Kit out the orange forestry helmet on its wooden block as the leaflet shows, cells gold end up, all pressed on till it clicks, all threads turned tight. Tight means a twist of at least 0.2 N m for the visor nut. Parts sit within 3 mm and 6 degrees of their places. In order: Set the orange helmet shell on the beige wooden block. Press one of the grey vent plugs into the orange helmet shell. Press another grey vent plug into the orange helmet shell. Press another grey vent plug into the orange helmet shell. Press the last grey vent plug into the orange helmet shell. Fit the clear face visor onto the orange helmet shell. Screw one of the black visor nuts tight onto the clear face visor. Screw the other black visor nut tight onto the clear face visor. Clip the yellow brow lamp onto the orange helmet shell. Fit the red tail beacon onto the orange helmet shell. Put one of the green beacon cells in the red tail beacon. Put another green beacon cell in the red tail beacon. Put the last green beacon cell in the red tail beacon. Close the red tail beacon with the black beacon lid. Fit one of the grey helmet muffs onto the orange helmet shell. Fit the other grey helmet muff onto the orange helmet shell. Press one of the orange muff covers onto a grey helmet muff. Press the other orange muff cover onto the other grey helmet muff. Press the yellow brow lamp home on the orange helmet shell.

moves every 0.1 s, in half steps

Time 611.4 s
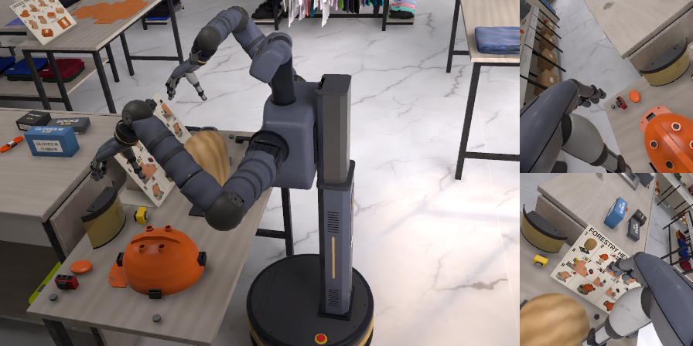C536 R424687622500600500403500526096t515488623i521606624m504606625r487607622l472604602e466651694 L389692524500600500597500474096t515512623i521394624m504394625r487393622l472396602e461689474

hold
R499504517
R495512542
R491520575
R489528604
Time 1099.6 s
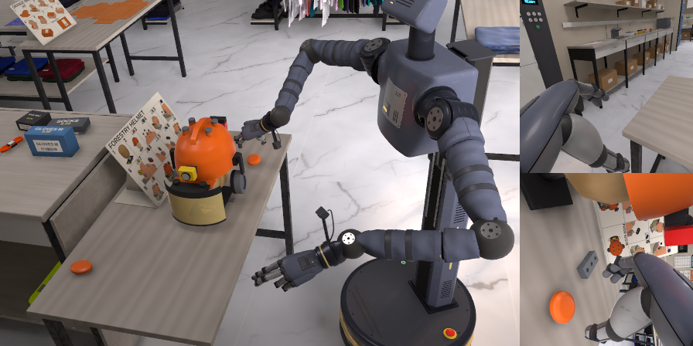C536 R469767667495580560400494500074t515502625i524591626m506591625r490540566l479539560e532693702 L485745473437574526571540558088t515504625i524402626m507401625r490460566l479461559e609706453

R494584536526538506500
R499564527517522501500
R500536516
R502512504503502500500
hold
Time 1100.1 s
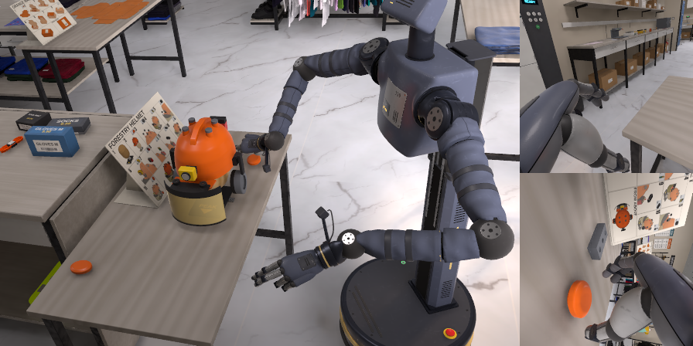C536 R468780674506571570402490518074t515502625i524591626m506591625r490540566l479539560e526703692 L485745473437574526571540558088t515504625i524402626m507401625r490460566l479461559e609706453

hold
R499518507502500501500
R500536513
R502540514e499512492
R502532514e498506493
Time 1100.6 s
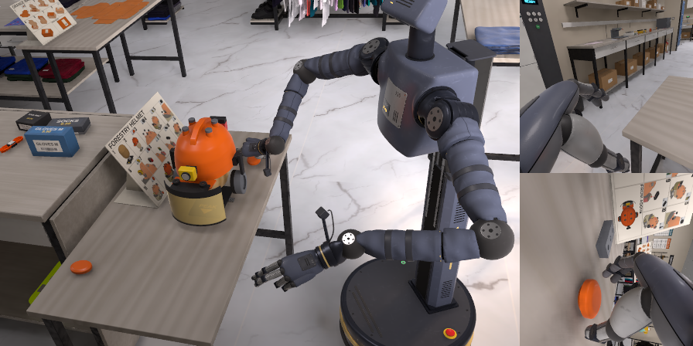C536 R468786676506570571402490518074t515502625i524591626m506591625r490540566l479539560e526705691 L485745473437574526571540558088t515504625i524402626m507401625r490460566l479461559e609706453

R501518508499500502500
R500506503
hold
Rt500501499i500497500m500496500
Rt500509499i500489500m500488500
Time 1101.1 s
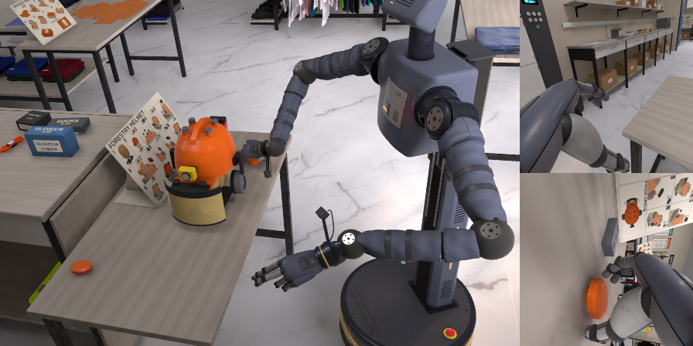C536 R468789677505571571402489518071t515503625i524589626m506589625r490540566l479539560e526706691 L485745473437574526571540558088t515504625i524402626m507401625r490460566l479461559e609706453

Rt500510500i500489500
Rt500510500i500496500m500495500
Rt500504500i500497500m500498500
Rt500503500
Rt500506499i500495499m500496499r500500499l500500499
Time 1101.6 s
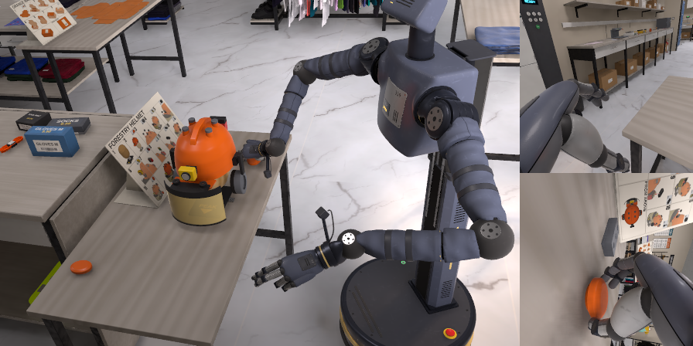C536 R468789677505571571402489518053t515512624i524581626m506580625r490540566l479539560e526706691 L485745473437574526571540558088t515504625i524402626m507401625r490460566l479461559e609706453

Rt501523496i499488498m500489497r500500497l500500498
Rt503537491i498482497m500483495l501500497
Rt503527494i498484498m500490497r500500497
Rt503521496i498485498m500492499r500500497l501501497
Rt502513498i498487499m501495500r500500497
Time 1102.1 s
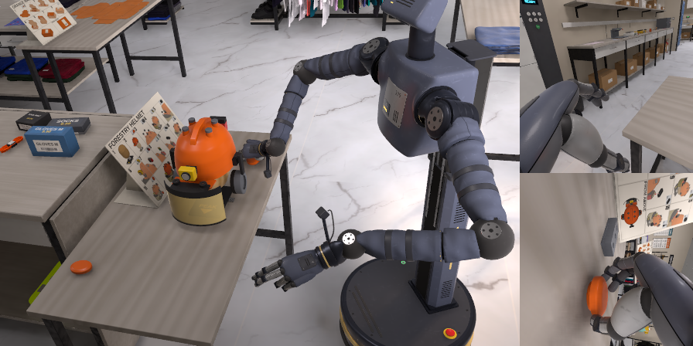C536 R468789677505571571402489518045t514517624i524582625m505573624r490540562l479539556e526706691 L485745473437573526571540558088t515504625i524402626m507401625r490460566l479461559e609706453

R500502500t502509499i499489499m501498500r500500497l500500498
R501500498t502505500i499492500m501500501r500500497l500500498
R504482495498496499500t502504500m501502501l500500498
R509462489497486500500t501503500i498494500m501503501r500501499l500501499
R520454475496466502500t501503499r499502500l500501500
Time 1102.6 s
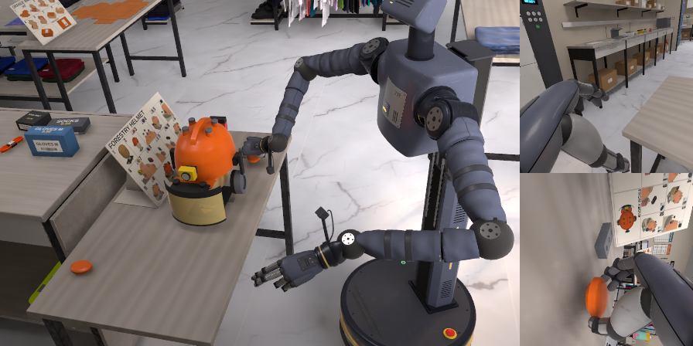C536 R469783675499571570401489510048t515514625i524581626m507575625r490541559l479540553e527703693 L485745473437574526571540558088t515504625i524402626m507401625r490460566l479461559e609706453

R531460461497446500500t500502500i499495499m500501500r499501502l500500502
R534468458501436498500
R531472461504436495500i500496499r500500503l500499503
R526478464507436491500i500497500
R525480466513436487500t500503500r500500502e531462532
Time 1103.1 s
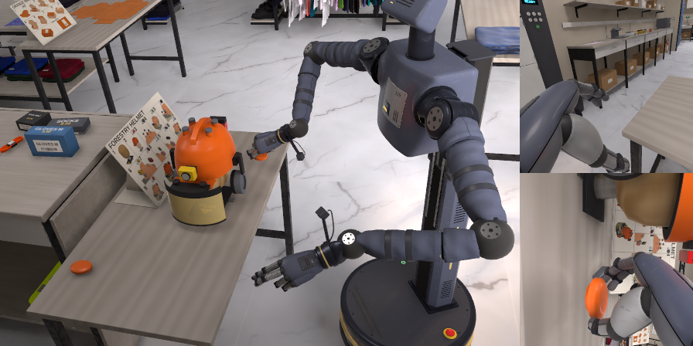C536 R476776664466571562409493459050t515512625i524580625m506575625r490541562l478539556e537694706 L485745473437573526571540558088t515504625i524402626m507401625r490460566l479461559e609706453

R525484469514438483500t501505500e530462529
R524486470515440478500t500504500e530464527
R524488470518442474500
R521490471519446469500t500503500
R520492472520448465500r500500501l501500501
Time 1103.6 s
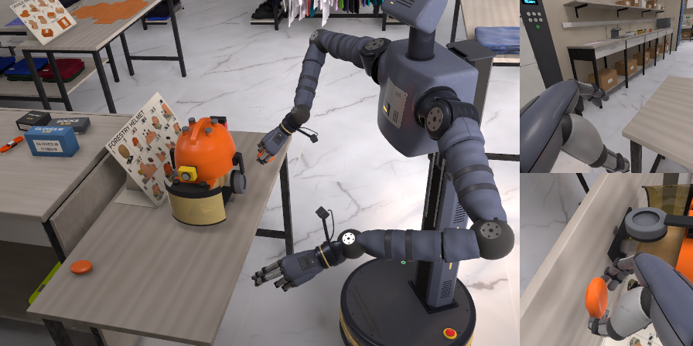C536 R482772655451572549451523416050t515513625i524580626m506575625r490541563l478539557e544685711 L485745473437573526571540558088t515504625i524402626m507401625r490460566l479461559e609706453

R520494472520450462500i500497500m500501500
R518496471521454461500t501502500
R518498471522456459500
R517500472522456456500
R517500472523456455500t500507499i499495499m500498499
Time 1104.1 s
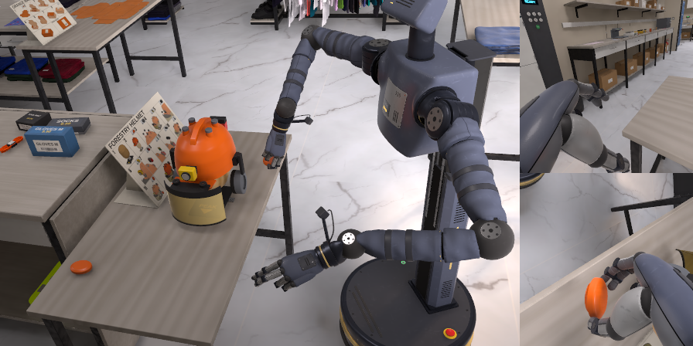C536 R487772647460580544503550413050t516512625i524580626m506576625r490541564l479539558e536679707 L485745473437574526571540558088t515504625i524402626m507401625r490460566l479461559e609706453

R518500471525458453500t500509499m500497499r500500498l500501498e434488448
R517502470523460452500r500500497e430494437
R515506471523460452500t501506500m500499501l500500498
R514504470522458453500t501504500m500500501r500500498l500500498
R513504467521458455500t501503500i500495500m500501501r500500499l500500499
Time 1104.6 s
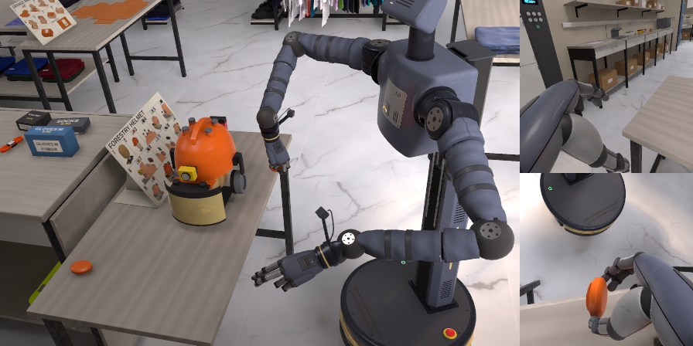C536 R492772639477584549557552437048t515514625i524580625m506574625r490541561l478540555e518677690 L485745473437574526571540558088t515504625i524402626m507401625r490460566l479461559e609706453

R511504468521458455500i500496500r500500501l501500500
R506504464518456455500t500502500l501500502
R502502463516454457500m500501500r500500502
R496502463516450461500r500500502
R492500463513448464500i499497500l500500501e472522401
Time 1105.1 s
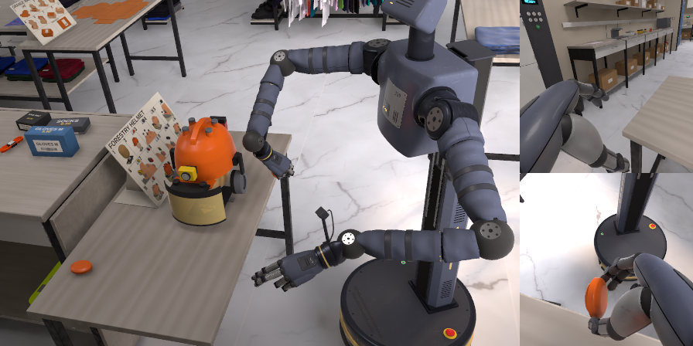C536 R493773629487583555593529478050t515513625i524580626m506575625r490541563l479540557e505684665 L485745473437574526571540558088t515504625i524402626m507401625r490460566l479461559e609706453

R487500464511446468500e479518404
R482500468509444469500r500500501l500499501e487518410
R478498470506440474500i500497500e493514423
R475496470502438478500t500502500e495508432
R473496473501438483500e498500445
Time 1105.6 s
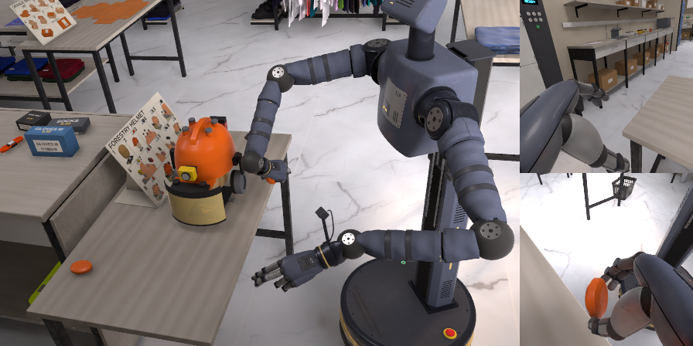C536 R487773620479584550594504533050t515513625i524580626m506576625r490541564l478539558e501687643 L485745473437574526571540558088t515504625i524402626m507401625r490460566l479461559e609706453

R469496475497436488500e498492458
R466494475495436493500t501504500
R464494474494436498500t501506499i500496499m500499499
R460494470495436503500r500500499l500501499
R458496469495438506500t501504500r500500498e500490497
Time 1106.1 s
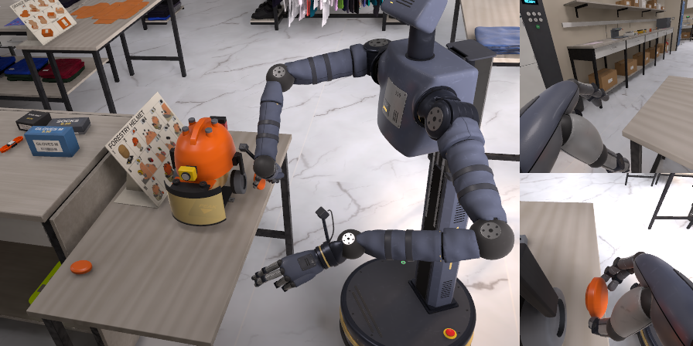C536 R477772613460586530564503577049t515514624i524580625m506575625r490541564l478539558e501684635 L485745473437574526571540558088t515504625i524402626m507401625r490460566l479461559e609706453

R457496476497452508500i499496500e499498502
R462498487499470507500t501503500m500501501
R475498496r500500501
R491498498t500502500i500497500
R500500500500500500500l501499501
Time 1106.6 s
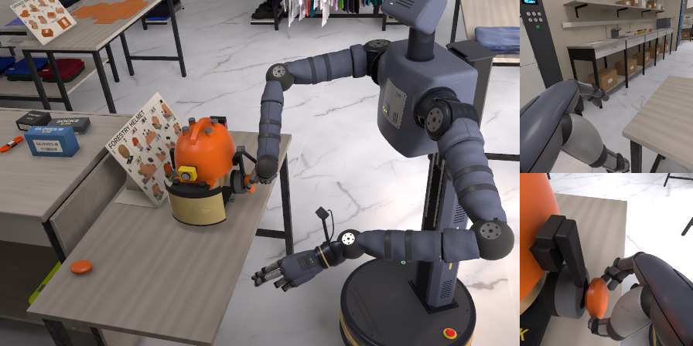C536 R469771609450585518542506591050t515513625i524580625m506576625r490541563l478540557e501683635 L485745473437574526571540558088t515504625i524402626m507401625r490460566l479461559e609706453

Rr500500501
R500500503499498502500
R497500508499496504500t501505500i499496500m500499500
R493500509498492509500t501506500r500500499l500501499
R491502508t501506499r500500498l500501498
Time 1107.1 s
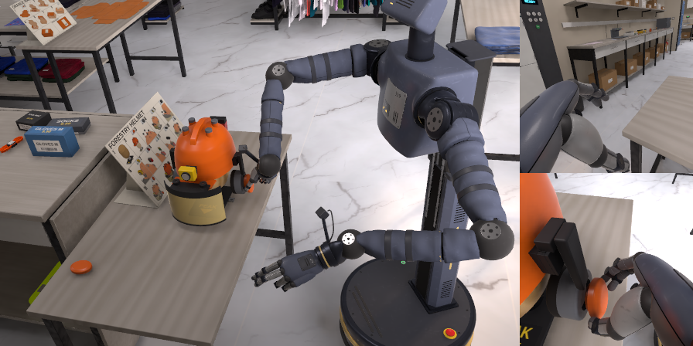C536 R468771610447583515539508592049t515513625i524580626m506575625r490541564l479539558e501682636 L485745473437574526571540558088t515504625i524402626m507401625r490460566l479461559e609706453

R491500505t500504499
R495494503
R497490500502500501500t500503500
R499494502502500507500t501502500i500496500m500501500r500500501l500500501
R499500502503500510500i500497500
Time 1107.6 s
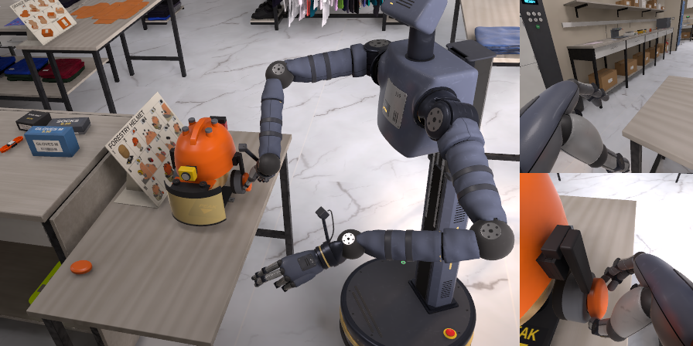C536 R467770611443581516538508592050t515513624i524580626m506575625r490541562l478540556e501682637 L485745473437574526571540558088t515504625i524402626m507401625r490460566l479461559e609706453

R500504500503500512500r500500502
R498504499504500514500l501499501e502514494
R494504501504500514500
R490504503503500512500t500502500e503518500
R490504503503500512500e503522505
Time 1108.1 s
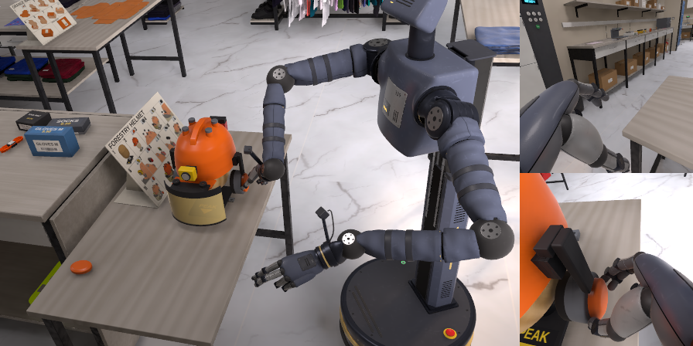C536 R465771611434573518536510593050t515512624i524580626m506576625r490541564l479539558e501685635 L485745472437574526571540558088t515504625i524402626m507401625r490460566l479461559e609706453

R492504504503500510500l500500501e502520504
R496502502501500506500
R499500502500500503500
Rt500503500
hold
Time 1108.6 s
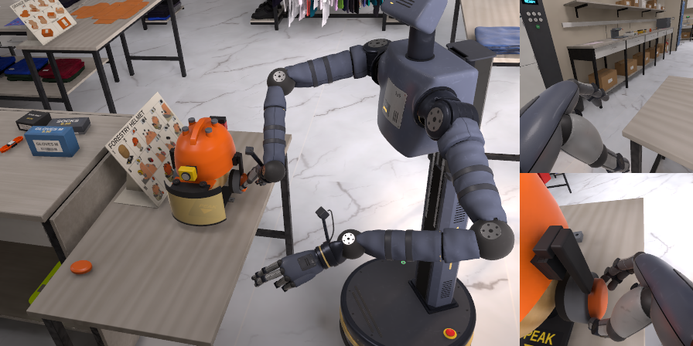C536 R464771612431570519536510593050t515512624i524580626m506576625r490541564l479539558e502688636 L485745473437573526571540558088t515504625i524402626m507401625r490460566l479461559e609706453

hold
Rt501503500
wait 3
R500502500t501513499i499492499m500495499l500500499
Rt503529494i499485497m499488496r500500498l500501498
R500500500t504544486i498476495m499481493r500500497l501500497
Rt505546484i497473494m499481493l501501498
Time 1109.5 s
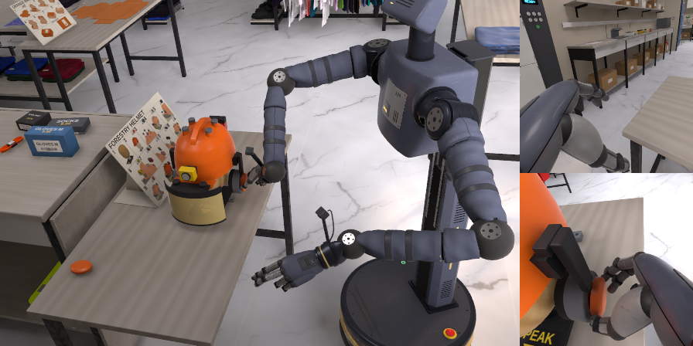C536 R464771611431570519536510593042t514517624i525581626m505569623r490541562l479539556e502688636 L485745473437574526571540558088t515504625i524402626m507401625r490460566l479461559e609706453

R496502502502500501500t505546483i496470493r500500497l501501498
R488506503502500504500i496464490m501493499r500500497l500500498
R483512505501500508500t507542483i496460489m501502503l500500498
R479518507503500512500m501504503r500501497l500500498e505524497
R474514507e506526499
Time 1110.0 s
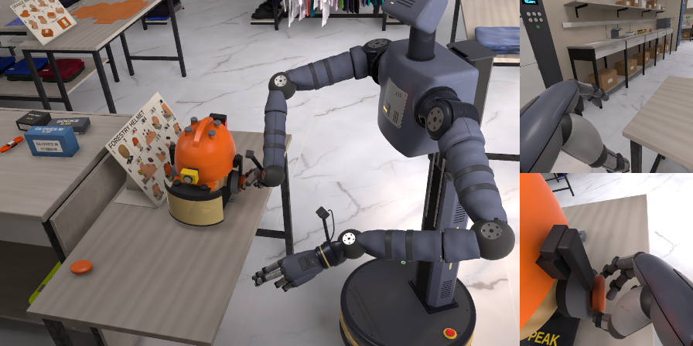C536 R461774612428566521536511593034t513522624i528584626m506557620r491541558l479540553e502691635 L485745473437573526571540558088t515504625i524402626m507401625r490460566l479461559e609706453

R468508508501498506500i493466492m500503502l500501498e503518505
R467504509m500503503r499501499e501512506
Rt506541483i495466493m500495499r499501499
hold
R473506509500498503500
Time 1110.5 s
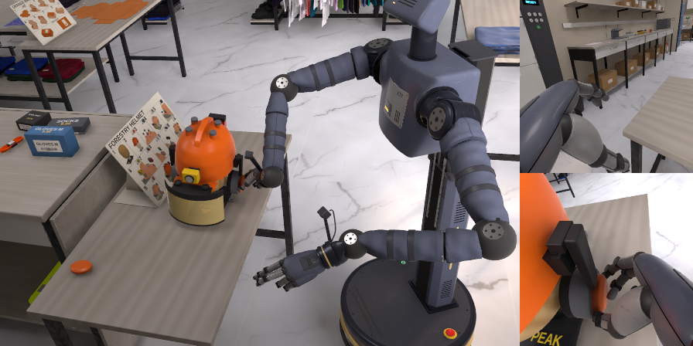C536 R460774612427565521536511593034t513522624i526585626m505558619r490542556l478541551e503694635 L486744472437573526571540558088t515504625i524402626m507401625r490460566l479461559e609706453

hold
hold
R485504506
R495500503499498502500
R504492501498498496500
R514484498496498489500
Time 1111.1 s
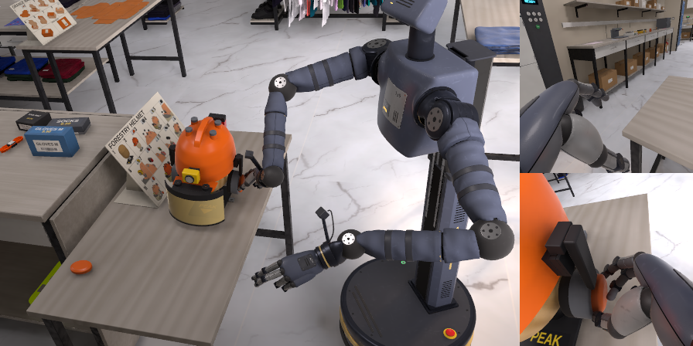C536 R461774613428566521536511593034t514522624i527585626m505557619r490542556l478541551e502693636 L485745473437574526571540558088t515504625i524402626m507401625r490460566l479461559e609706453

R523482493496498486500
R525484492497498488500
R519492492499498492500i494464492m500498500r500501499l500501499
R511500496
hold
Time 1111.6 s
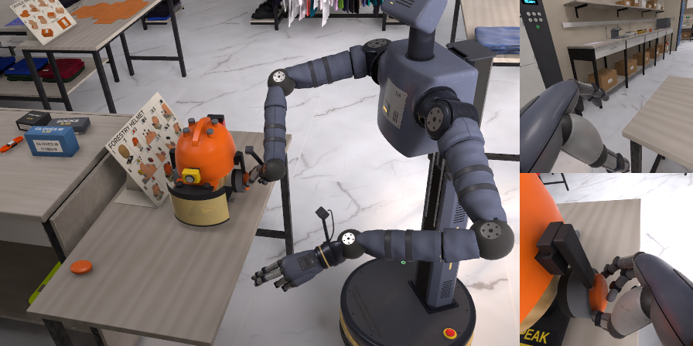C536 R465771611434573518537510593032t514523624i527586626m506554619r490543556l478542551e502690639 L485745473437574526571540558088t515504625i524402626m507401625r490460566l479461559e609706453

hold
hold
R501502498
R497504500t504532489i495472496
Rt501511498i498490500m500499500
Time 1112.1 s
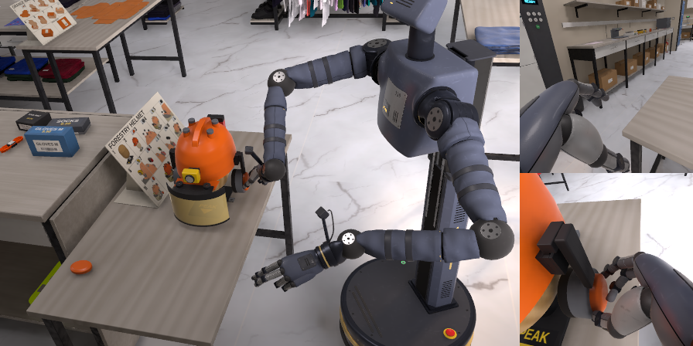C536 R465771611434573518536510593032t514523624i527586626m505554619r490543556l478542551e502690639 L485745473437574526571540558088t515504625i524402626m507401625r490460566l479461559e609706453

Rt500499500i500501500m500501500
Rt500498500i500502500m500503500
Rt500497499i500503500m500504500
Rt500496499i500504500m500505500
Rt500485500i499514500m500522505r500498504l500498504
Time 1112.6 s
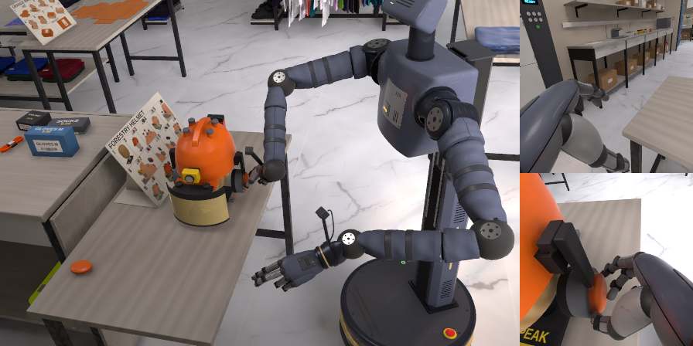C536 R465771611434573518536510593039t515519624i527589626m505557619r490543556l478542551e502690639 L485745473437574526571540558088t515504625i524402626m507401625r490460566l479461559e609706453

Rt500483501i498515499m501529506r500499504l500499503
Rt500488501m501525505r500498507l501498506
Ri498502499m501513501l501500503
R503498500i499497501m500505501r500500504l500500503
R515498497i499497500m500503500r500500502l500500502
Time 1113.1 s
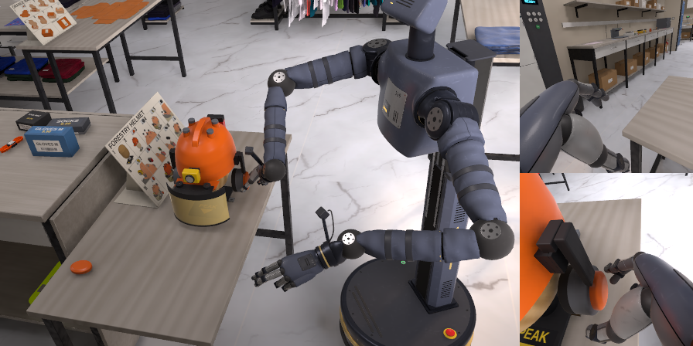C536 R465771611434573518536510593077t515503625i524601626m507589625r490541563l478540557e502690639 L485745473437574526571540558088t515504625i524402626m507401625r490460566l479461559e609706453

R528498494i500500499r500500502
R536500493i500498499
R535500495i500496499r500500502l501500501
R521500496i500498498
Ri500499498l500499501
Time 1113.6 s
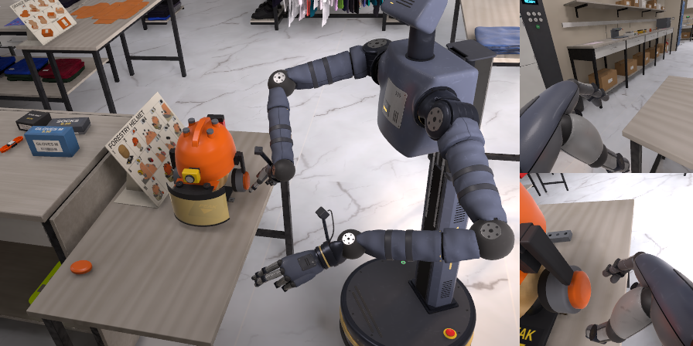C536 R473771609434573518536510593074t515503625i524594627m506590625r490541566l479540559e502691639 L485745473437573526571540558088t515504625i524402626m507401625r490460566l479461559e609706453

Ri500497499l500499501
Ri500497500
R502498501500502500500
R514482508500514497500
R526466518498530496500e497484513
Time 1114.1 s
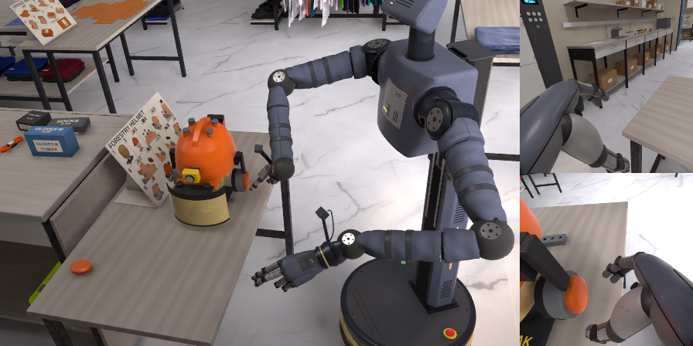C536 R475768611437574523543509590072t515503625i524591626m506590625r490541566l479539560e502690639 L485745473437574526571540558088t515504625i524402626m507401625r490460566l479461559e609706453

R533454526495546493500e494464513
R535450530495558493500e494450511
R528448532494564495500e495452519
R521452535491566495500e498452532
R511456537487566497500e501464547
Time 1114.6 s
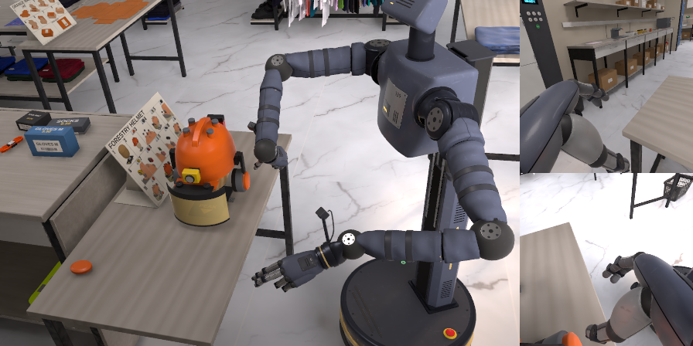C536 R484755620460579546584512553072t515503625i524591626m506590625r490541566l479539560e501679645 L485745472437573526571540558088t515504625i524402626m507401625r490460566l479461559e609706453

R504456539487564500500e505474561
R500462541484564500500e509486569
R496462540483564502500e515486574
R496464540482562503500e518482573
R494466539482562503500
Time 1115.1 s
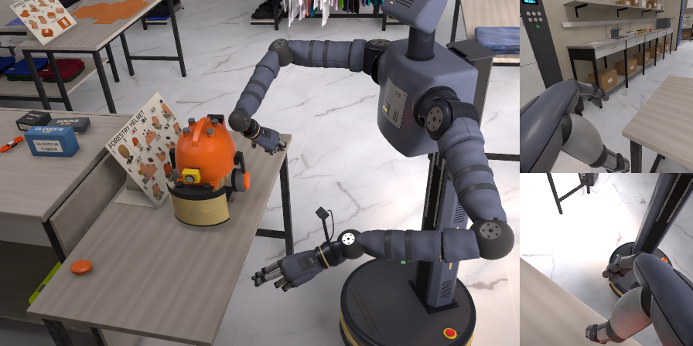C536 R485746630485585550599517500072t515503625i524591626m506590625r490541566l479539560e504673663 L485745473437574526571540558088t515504625i524402626m507401625r490460566l479461559e609706453

R492464539481560505500
R493466541479560507500
R492468542481560508500
R490468541481560508500
R487468538480560509500
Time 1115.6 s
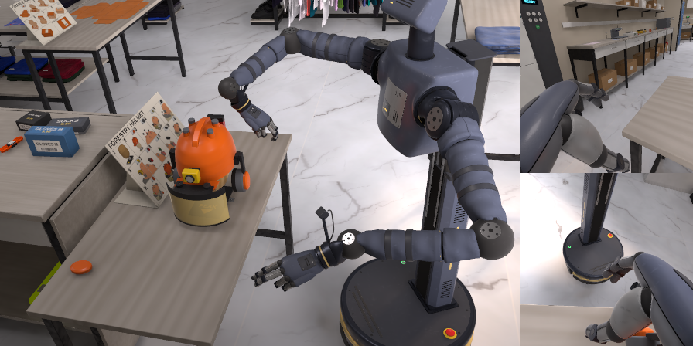C536 R483737641506594533577517439072t515503625i524591626m506590625r490541566l479539560e514671685 L485745473437573526571540558088t515504625i524402626m507401625r490460566l479461559e609706453

R486470540480560509500
R485470542483560509500
R485470542483562509500
R482470542484562510500
R481470543487560510500
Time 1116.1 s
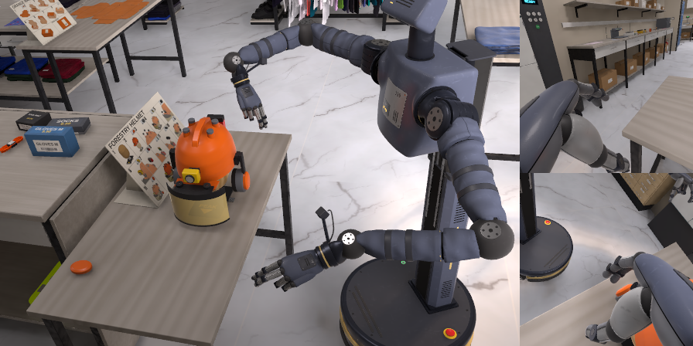C536 R478729652510599512529509405072t515503625i524591626m506590625r490541566l479539560e530672703 L485745473437573526571540558088t515504625i524402626m507401625r490460566l479461559e609706453

R479468542487560510500e559496545
R475468541490562510500
R471468543493564509500
R468468546494564508500
R466466549497562508500
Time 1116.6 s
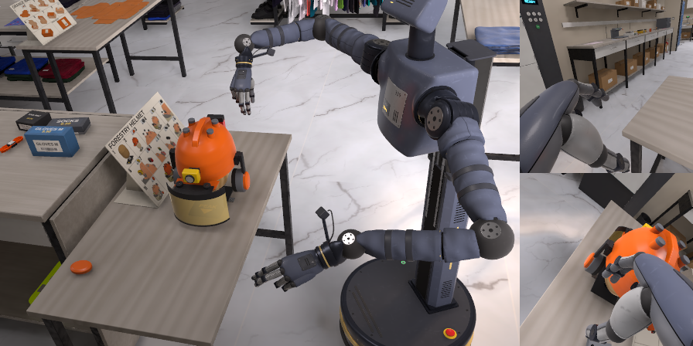C536 R471721662506600500475502403072t515503625i524591626m506590625r490541566l479539560e545672713 L485745473437573526571540558088t515504625i524402626m507401625r490460566l479461559e609706453

R462462551500560510500
R465464547501550508500
R472470539503534505500
R483484522503518502500
hold
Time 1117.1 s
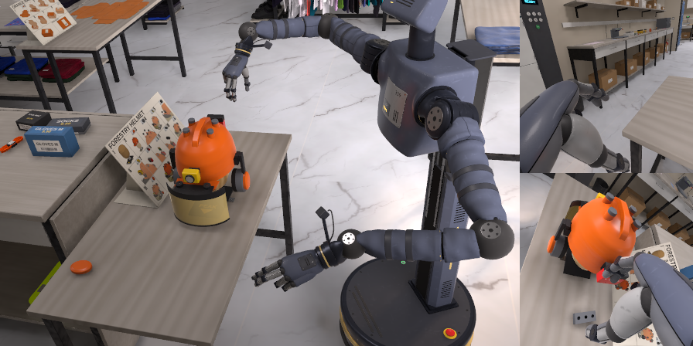C536 R463713673500600500440500420072t515503625i524591626m506590625r490541566l479539560e551672715 L485745473437573526571540558088t515504625i524402626m507401625r490460566l479461559e609706453

R500500500
hold
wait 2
B500500496
B500500484
B500500473
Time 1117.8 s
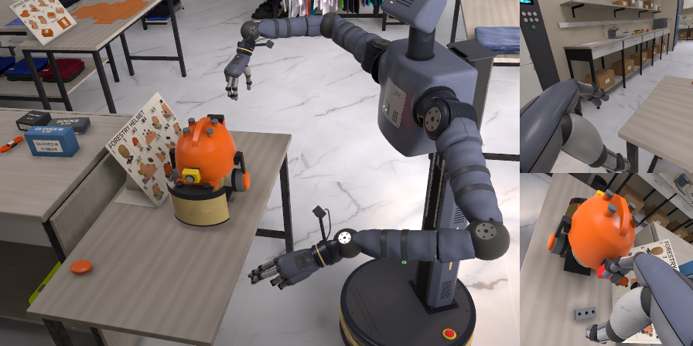C536 R465713675500600500438500421072t515503625i524591626m506590625r490541566l479539560e553672717 L483745475438573527572540557088t515504625i524402626m507401625r490460566l479461559e607706453

L499498504 B500500473
B501500486
L501500498 B505500497
B514500501
R497500495500500500500 B524500501
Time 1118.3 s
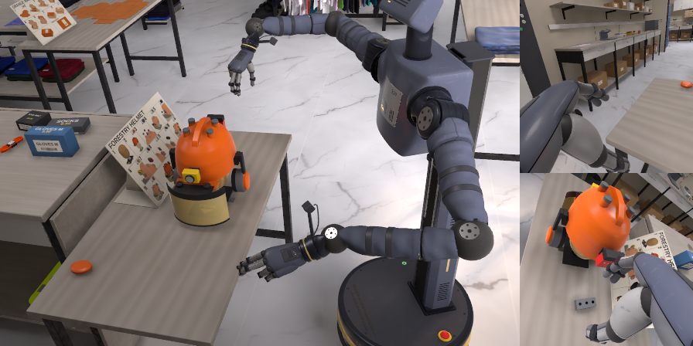C536 R466712682500600500434499425072t515503625i524591626m506590625r490541566l479539560e557672719 L475744481439573530574540553088t515504625i524402626m507401625r490460566l479461559e597706453

B533500500
B542500500
B550500500
B557500500
R497500498 B562500499
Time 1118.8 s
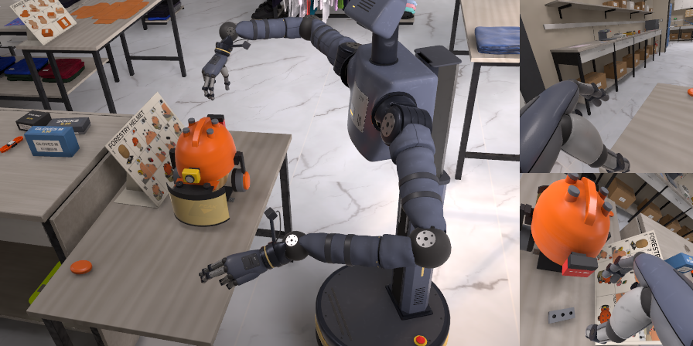C536 R440712678500600499434499425072t515503625i524591626m506590625r490541566l479539560e533672715 L448744477439573530575540553088t515504625i524402626m507401625r490460566l479461559e574706450

B565500499
B567500499
B568500500
B567500500
B565500500
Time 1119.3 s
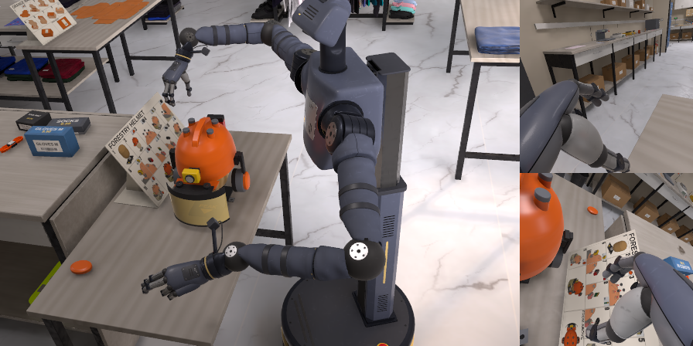C536 R407713674500600499434500425072t515503625i524591626m506590625r490541566l479539560e497672710 L415745472439574530575540553088t515504625i524402626m507401625r490460566l479461559e538706444

B561500499
B555500499
B548500499
B541500500
B532500500
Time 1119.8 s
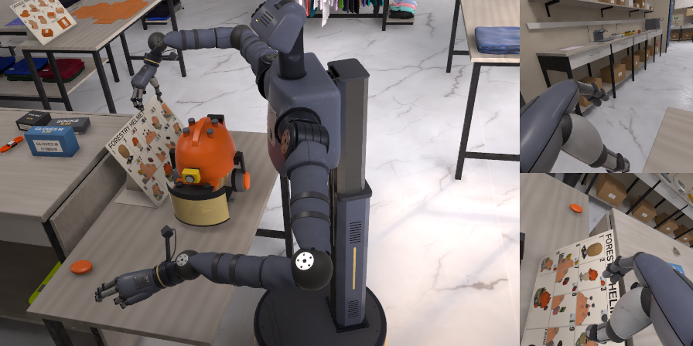C536 R377713669500600500434500425072t515503625i524591626m506590625r490541566l479539560e469672706 L384745468439574530575540553088t515504625i524402626m507401625r490460566l479461559e509706440

B522500500
B512500500
B504500498
B500500490
B499500478
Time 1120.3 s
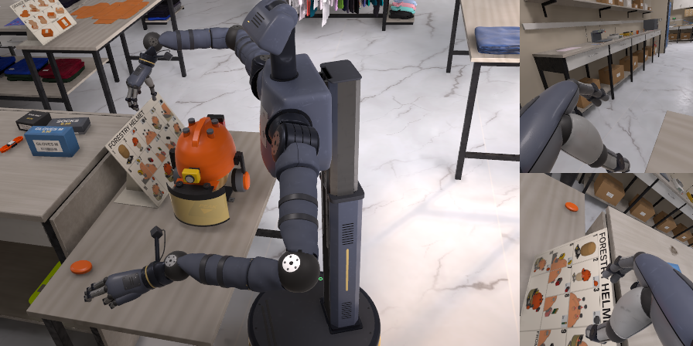C536 R375712671500600500433500426072t515503625i524591626m506590625r490541566l479539560e464672705 L379745470440573531576540551088t515504625i524402626m507401625r490460566l479461559e501706439

R500500503 L498500503 B500500466
R499502504 B500500455
B500500445
R503500502 B500500437
L503498502 B500500431
